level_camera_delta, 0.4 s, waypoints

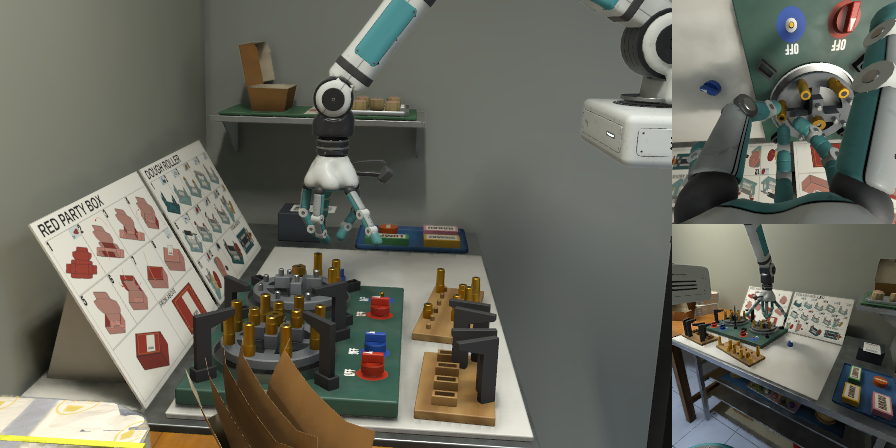R -3 368 1434, 0 100 0, -90 0 -44, 23, tips 0 -20 147, 110 -36 131, 12 16 146, -12 15 147, -110 -35 132. Base. Camera 525, 0 24 97, 100 -2 0

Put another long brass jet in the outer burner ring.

R650521444500500500501t500500500i502500498m500499500r500500500l497499498 B500500500
